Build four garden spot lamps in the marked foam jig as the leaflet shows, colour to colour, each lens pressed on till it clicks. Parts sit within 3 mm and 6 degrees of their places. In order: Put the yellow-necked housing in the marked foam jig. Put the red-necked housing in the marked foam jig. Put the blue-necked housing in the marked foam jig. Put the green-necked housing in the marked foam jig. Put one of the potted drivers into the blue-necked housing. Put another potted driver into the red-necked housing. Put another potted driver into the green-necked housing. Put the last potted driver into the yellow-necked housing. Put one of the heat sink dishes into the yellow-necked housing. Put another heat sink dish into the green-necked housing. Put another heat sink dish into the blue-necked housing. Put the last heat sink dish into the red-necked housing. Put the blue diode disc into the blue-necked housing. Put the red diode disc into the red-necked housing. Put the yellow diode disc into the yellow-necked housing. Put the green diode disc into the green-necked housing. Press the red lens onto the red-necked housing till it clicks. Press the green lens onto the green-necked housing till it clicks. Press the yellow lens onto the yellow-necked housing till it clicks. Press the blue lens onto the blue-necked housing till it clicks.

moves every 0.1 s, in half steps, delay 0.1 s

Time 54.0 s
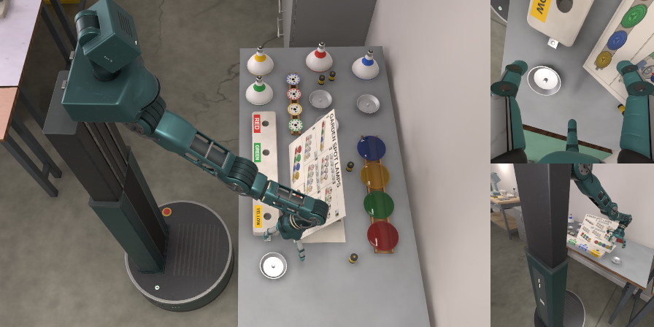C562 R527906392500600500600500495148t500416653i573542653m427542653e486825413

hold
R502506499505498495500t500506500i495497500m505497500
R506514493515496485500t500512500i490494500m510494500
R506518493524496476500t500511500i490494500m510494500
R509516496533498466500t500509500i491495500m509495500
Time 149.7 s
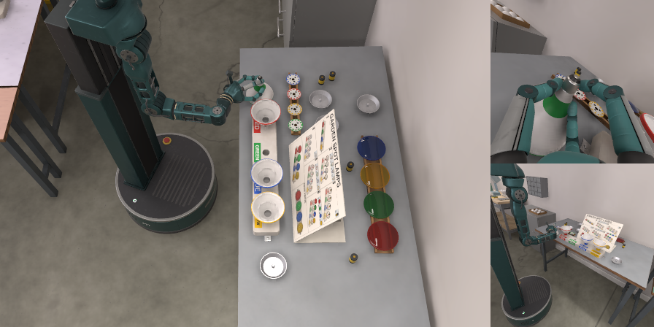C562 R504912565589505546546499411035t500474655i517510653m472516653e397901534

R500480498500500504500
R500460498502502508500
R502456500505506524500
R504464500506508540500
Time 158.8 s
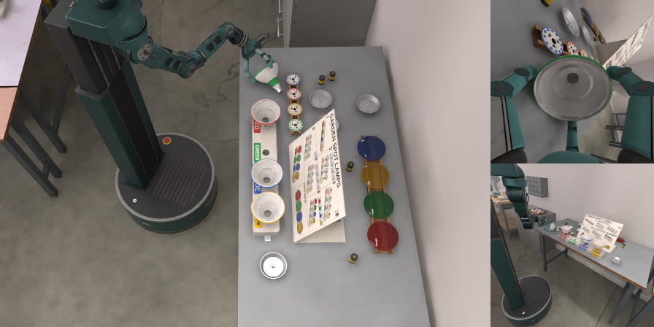C562 R512923590555539426442454433119t500430653i558533652m442533652e427887571

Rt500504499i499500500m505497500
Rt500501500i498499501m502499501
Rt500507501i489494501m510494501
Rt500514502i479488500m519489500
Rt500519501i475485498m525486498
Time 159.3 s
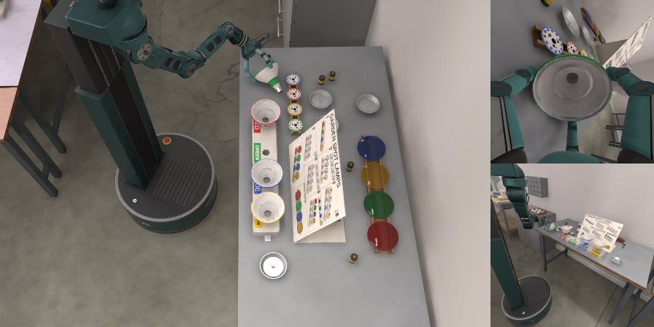C562 R512923590555539426442454433114t500432652i556532652m445532652e427887571

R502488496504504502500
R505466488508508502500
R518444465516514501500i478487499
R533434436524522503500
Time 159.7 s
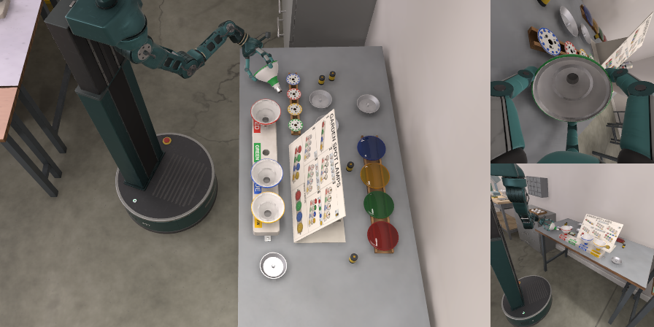C562 R512920589553541426441456433110t500433653i553531652m447531652e427887570

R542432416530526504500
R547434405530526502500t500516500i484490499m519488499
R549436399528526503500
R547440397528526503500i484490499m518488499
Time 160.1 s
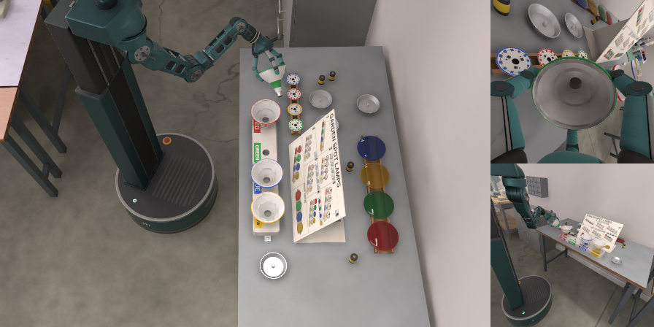C562 R520906572539558429430468436102t500435653i549528652m450529652e435886564

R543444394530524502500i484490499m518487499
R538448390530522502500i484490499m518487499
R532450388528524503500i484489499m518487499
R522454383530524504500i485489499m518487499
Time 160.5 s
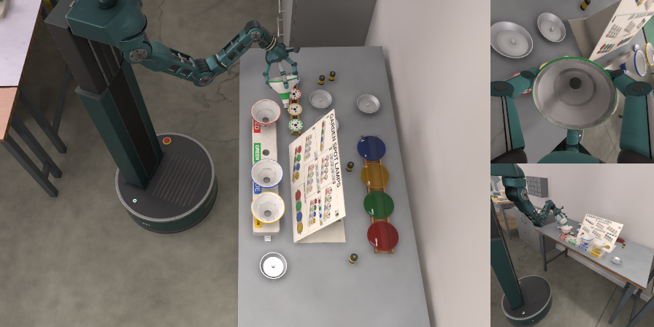C562 R529894549525575438420480444102t500435653i549528652m450529652e447881554

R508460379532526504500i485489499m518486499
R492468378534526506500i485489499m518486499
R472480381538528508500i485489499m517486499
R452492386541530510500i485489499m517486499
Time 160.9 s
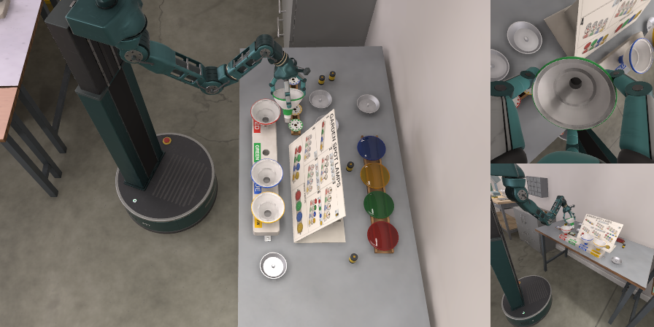C562 R531886523511589455410489457102t500435653i549528652m450529652e458875538

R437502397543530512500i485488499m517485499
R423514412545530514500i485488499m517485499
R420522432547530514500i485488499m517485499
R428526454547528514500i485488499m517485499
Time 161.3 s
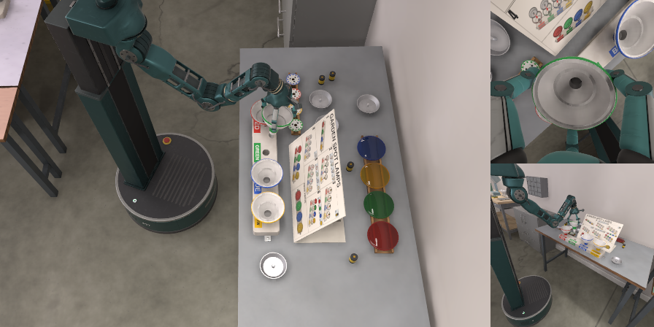C562 R517887501496599486403493476102t500435653i549528652m450529652e456874518

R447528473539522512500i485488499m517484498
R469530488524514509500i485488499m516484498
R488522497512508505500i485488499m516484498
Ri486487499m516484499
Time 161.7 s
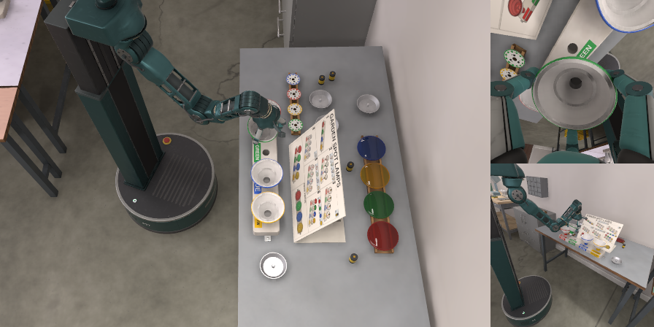C562 R505893495488598516401490489102t500435653i549528652m450529652e449877507

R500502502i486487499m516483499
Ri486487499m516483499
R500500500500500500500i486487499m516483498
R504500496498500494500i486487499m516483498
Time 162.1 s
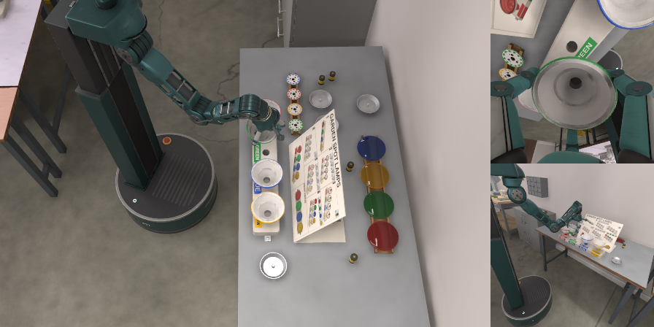C562 R504894495487598518401489491102t500435653i549528652m450529652e449877507

R507504490491500486500i486487499m515483498
R511508485485500477500i487487499m515483498
R513510483481500473500i487487499m515483498
R513512481481500473500i487487499m515483498
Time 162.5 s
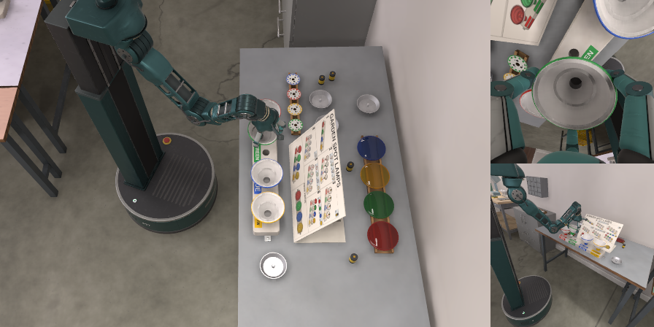C562 R506895493497599512400498491102t500435653i549528652m450529652e446880508

R511514483483500477500i487487499m515483498
R507520488489500483500i487487499m515482498
R504526496i488487499m515482498
R502532500498500498500i488487499m515482498
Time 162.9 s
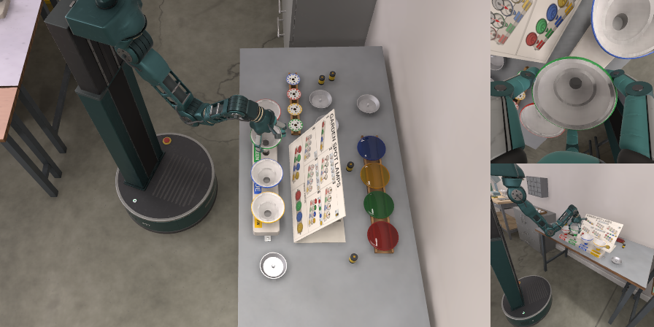C562 R509898489514599500402514490102t500435653i549528652m450529652e439886512

R500538500i488487499m514482498
R498538502i488487499m514482498
R500532500i488487499m514482498
R500522500i489487499m514482498
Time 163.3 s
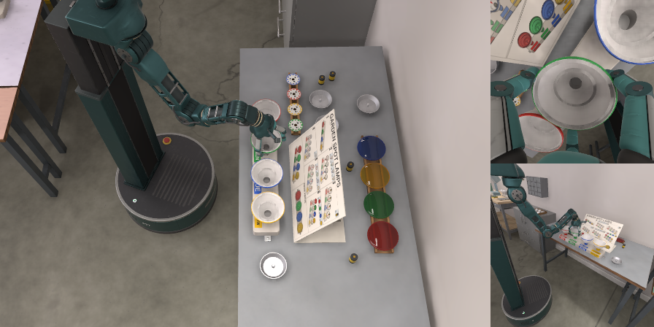C562 R509906489515599499402515490102t500435653i549528652m450529652e435889514

Ri489487499m514482498
Ri489487499m514482498
Ri489487499m514481498
Ri489487499m514481498
Rt500508501i495494500m508492500
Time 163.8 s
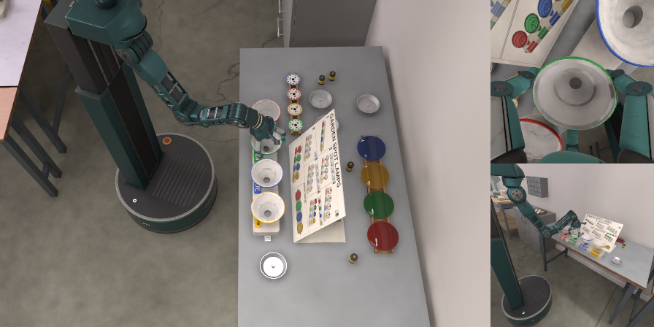C562 R509909489515599499402515490104t500434652i550529653m450529652e434890514

R500502500t500501500i500500501m500500501
Rt500499500i501500500m499500500
Rt500499500i501501500m499501500
Rt500499500i501501500m499501500
Rt500498500i502501500m498501500
Rt500493500i509505500m491505500
Rt500490500i512507500m488507500
Rt500495500m491505500
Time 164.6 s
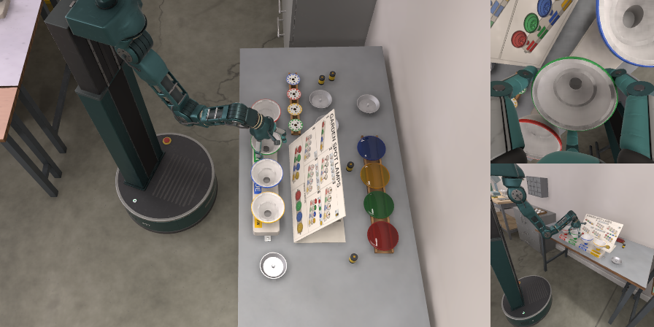C562 R509909489515599499402515490113t500430652i553531653m446531652e434890515

Rt500501500
hold
hold
R498488500
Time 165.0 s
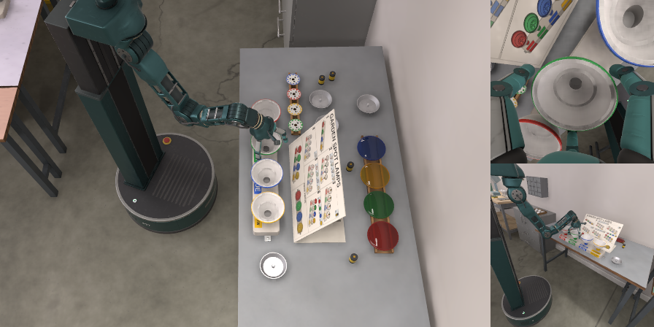C562 R509909489515599499402515490129t500427652i563536653m437536653e434890515

R496468500
R494454500
R492452500
R494464500
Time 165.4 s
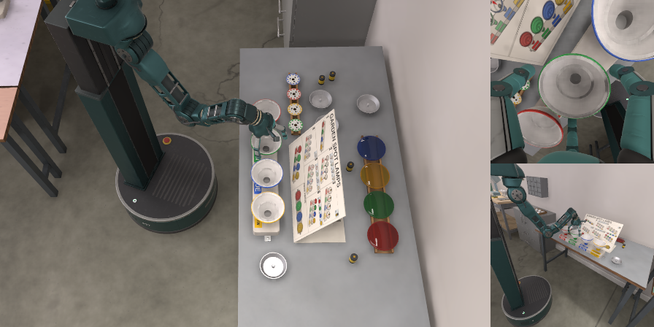C562 R508902489515599499402515490129t500427652i563536653m437536653e436888513

R498484500
hold
hold
R500484500t500505500i498499500m502499500
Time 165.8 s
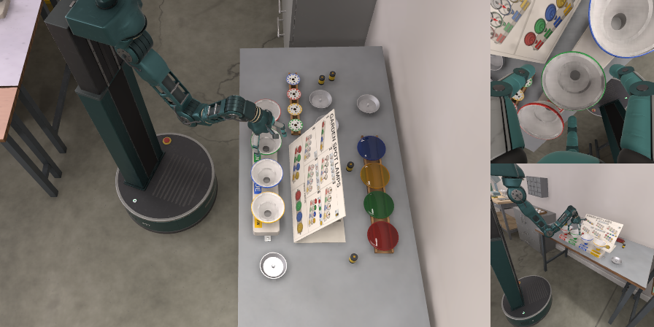C562 R508899490515599499402515490129t500427652i563536653m437536653e437887512

R500468500t500511500i494496500m507496500
R500464500t500513500i490494500m510494500
R500470500i490494500m510494500
R500482500i490494500m510494500
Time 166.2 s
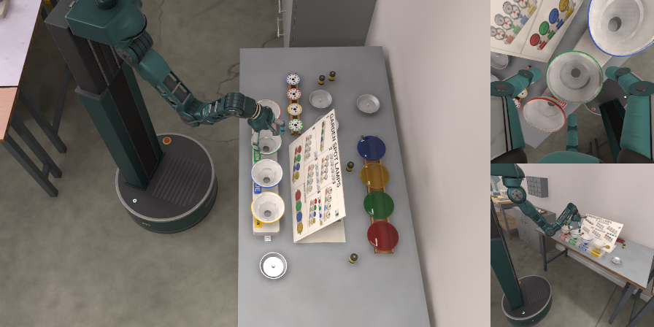C562 R508893490515599499402515490110t500439652i556532653m445532653e440885511

Rt500502500i490494500m510494500
Rt500504500i490494500m510494500
Rt500506500i490494500m510494500
Rt500508500i490494500m510494500
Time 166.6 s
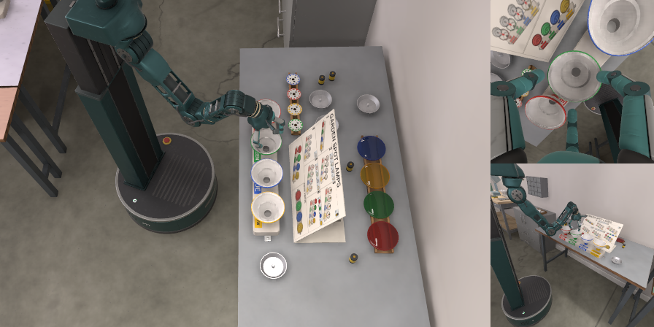C562 R508891490515599499402515490088t500443652i544525653m456525652e441884510

Rt500508500i490494500m510494500 B501500503
Rt500511500i489494500m510494500 B505500512
Rt500512500i489494500m511494500 B511500525
Rt500512500i495497500m506497500 B516501537
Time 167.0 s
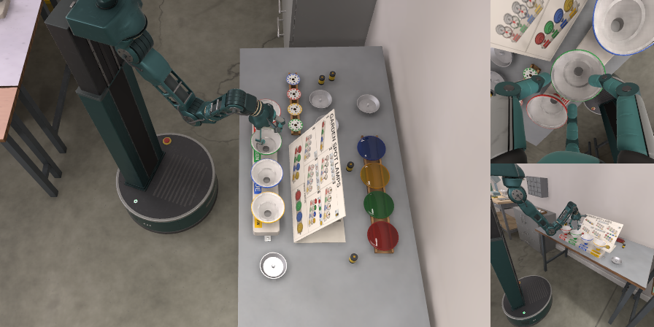C562 R510891492516599499402515488062t500455653i532518653m468518653e442884511

R506502502t500512500i495497500m505497500 B520501547
Rt500505500i498499500m501499500 B523501555
R502500502t500504499i491495498m508495498 B527502563
R500500502t500502500i498499500m502499500 B530502570
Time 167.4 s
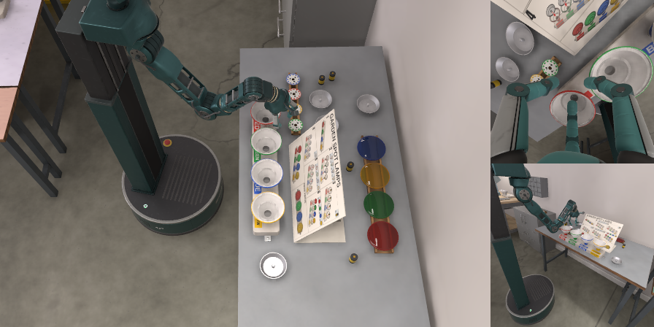C562 R525891510515599502405515473046t500467652i526515653m474515653e454884517

Rt500503500i496498499m503498499 B531502573
Rt500510497i490494496m509495496 B532502575
Rt500503500i502501500m498501500 B533502577
B532502574
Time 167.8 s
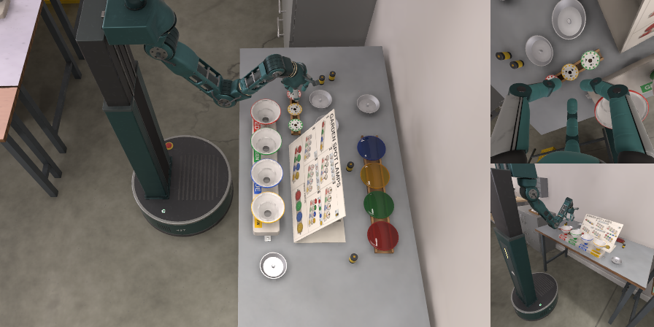C562 R542891541514599505413515452029t500474651i518510650m481511650e471884532

B530502571
B527502565
B524502557
B521501548
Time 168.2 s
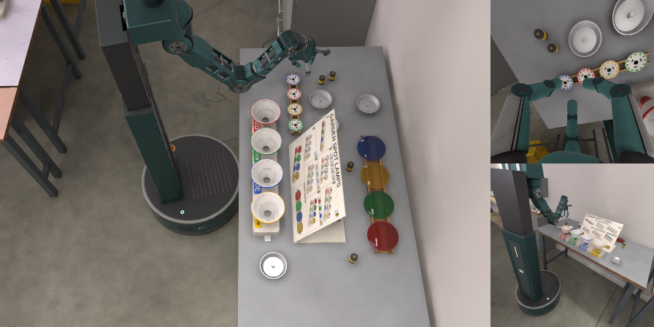C562 R551891572513599508425515435039t500472652i524514652m476514652e483884549

B517501537
B512501527
R500498497 B506501516
R499498494
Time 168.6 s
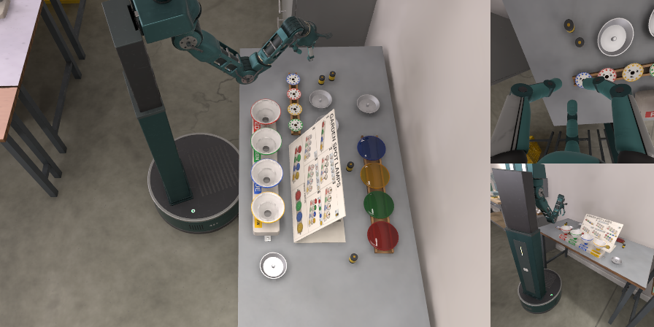C562 R553891589512599509433515428040t500472652i524514652m475514652e489884559

hold
hold
hold
hold
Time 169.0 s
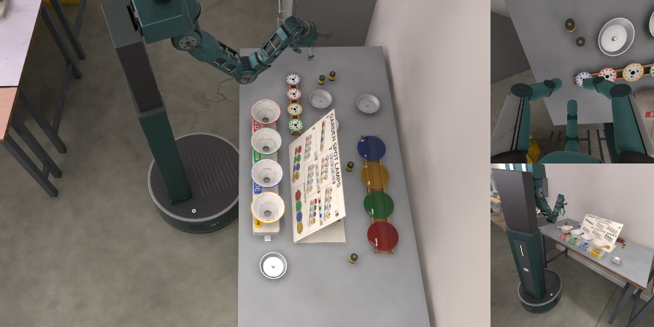C562 R553891588512599509433515427040t500472652i524514652m475514652e489884560

R520514501499504502500 B500500500
R538526500497506503500
R560538499497510507500
R578550498495514509500
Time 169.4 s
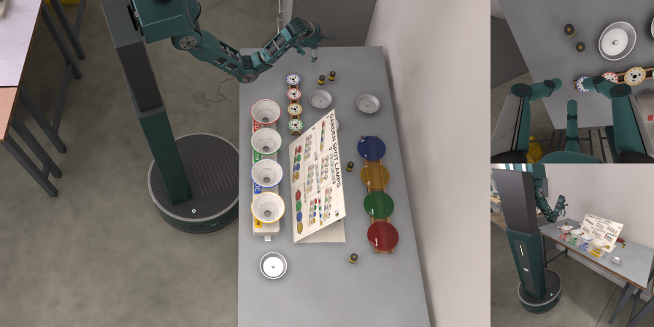C562 R559895588510599508430513429040t500472652i524514652m475514652e491883560

R587558498494516508500
R589562497494516508500
R582558497495516506500
R571554495496514505500
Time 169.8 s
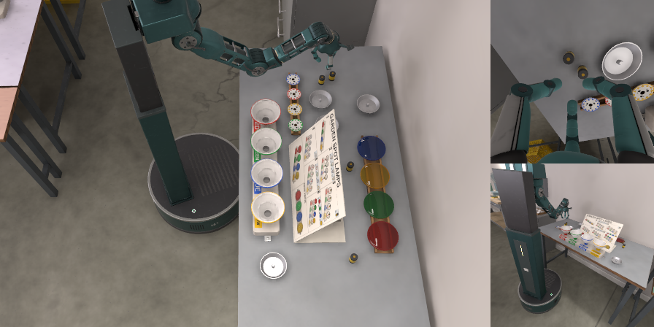C562 R577908588502600502422503438040t500472652i524514652m475514652e500875561

R547546496496510502500
R524534499497506500500
R509520502
hold
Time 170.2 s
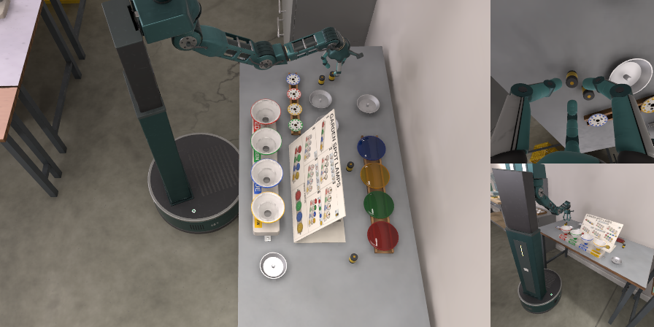C562 R586917587499600500418499443040t500472652i524514652m475514652e507866563

hold
R500498500500500500500
hold
R500500500
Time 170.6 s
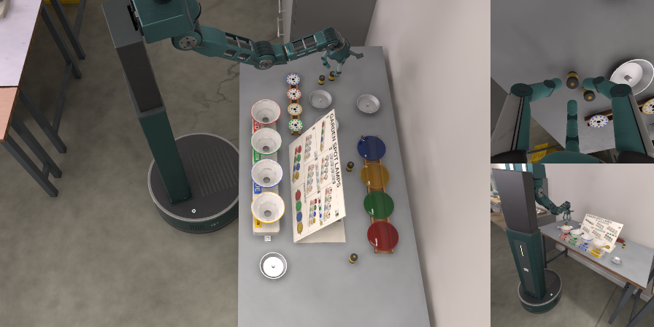C562 R586917587500600500418500443040t500472652i524514652m475514652e507866563

R498504499
R496520502
R495536503
R495540503
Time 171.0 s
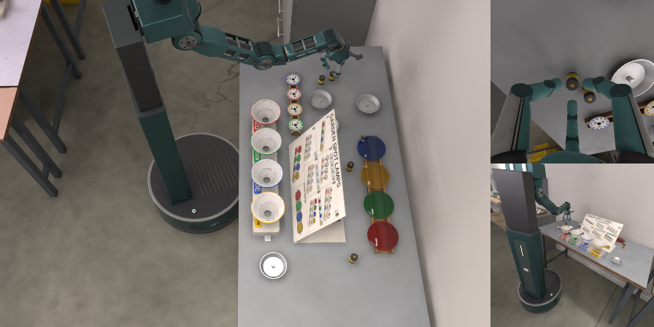C562 R585920587500600500418500443040t500472652i524514652m475514652e507866563

R499532502
R500518500
hold
hold
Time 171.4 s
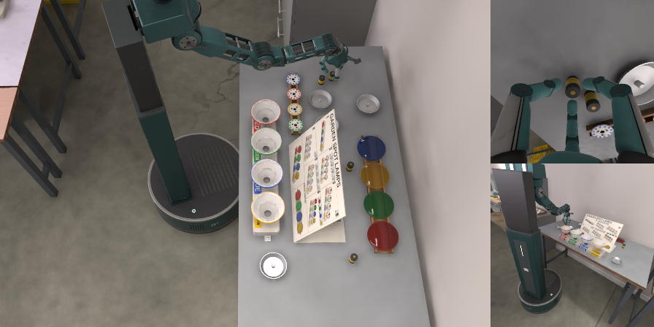C562 R585926587500600500418500443040t500472652i524514652m475514652e506867563

hold
Rt500504500i496498500m503498500
hold
Rt500504500
Rt500504500i496498500m503498500
Rt500504500i496498500
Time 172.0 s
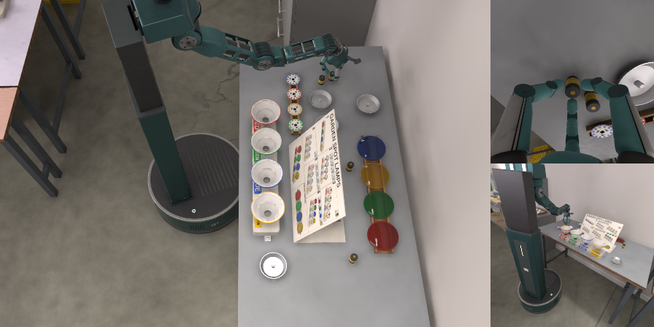C562 R585926587500600500418500443033t500476652i521512652m478513652e506867563

Rt500504500i496498500m503498500
Rt500504500i496498500m503498500
Rt500504500i496498500
Rt500499500i500500501m503498500
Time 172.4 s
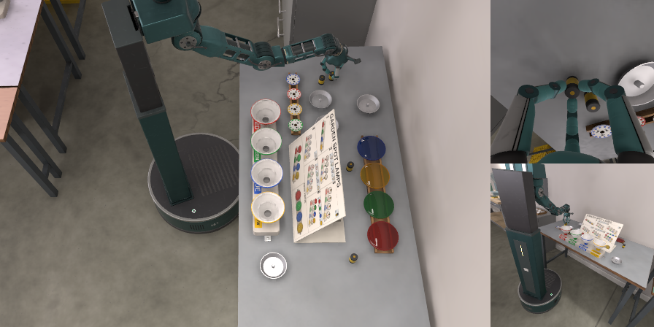C562 R585926587500600500418500443024t500480652i517510652m481511652e506867563

Rt500503498i496497497m504498498
Rt500507497i490494495m509495496
Rt500510496i488493494m510494495
R500488497t500507497i491495496m508495496
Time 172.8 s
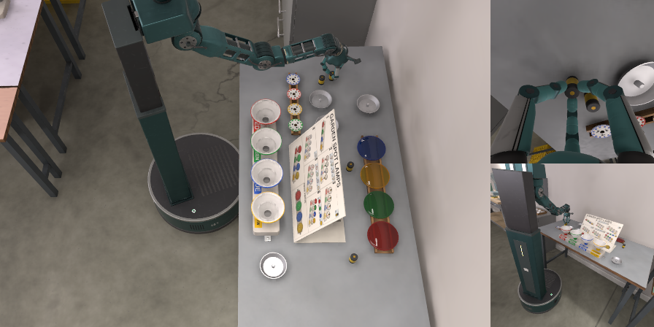C562 R585926587500600500418500443021t500482652i516509652m482510652e506867563

R501464493501504498500
R497444469502510494500
R487436436502520491500t500507497
R473438409500526490500i490494495m509494496
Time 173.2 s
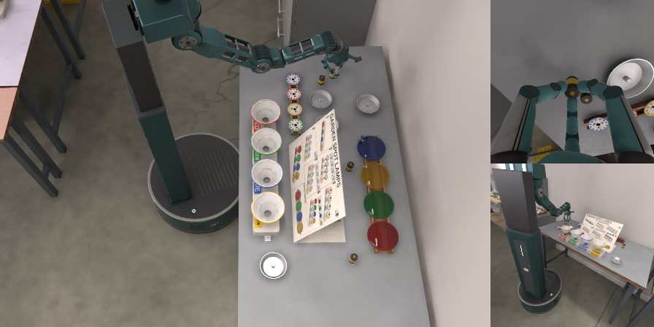C562 R585917583503600501415503448021t500482652i516509652m482510652e504870561

R456448395500526490500t500509496i489493494m511494494
R443460393501524493500t500510496i488493493m512493494
R435468392501524493500
R430472393499522494500
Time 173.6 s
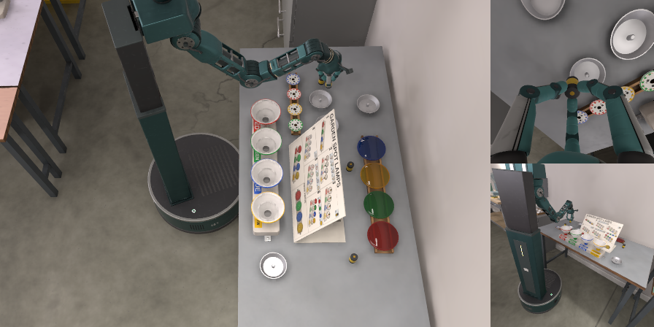C562 R575906560511599501407511465020t500482652i516509652m483510651e495881552

R426474394500522497500
R426474394500522497500
R429474394500522497500
R429474394500522500500
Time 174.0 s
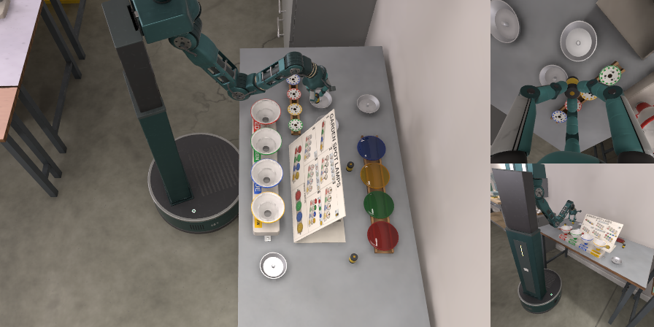C562 R558900537516599499403515481020t500482652i516509652m483510651e484888543

R430474393500522500500
R433472392499522502500
R437470390500522503500
R439470390501522506500
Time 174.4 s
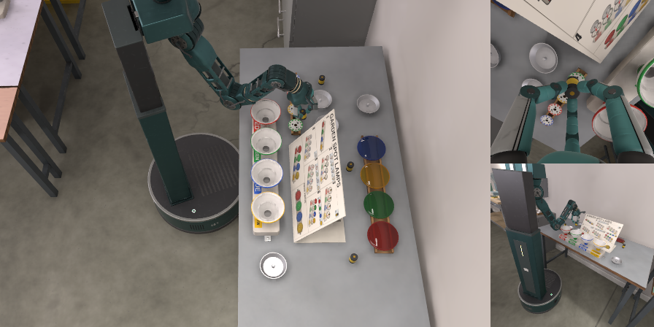C562 R543894514516599497401516498020t500482652i516509652m483510651e478891533

R439472387501522506500
R442474387501522506500
R440474386502522507500
R439480387502522510500
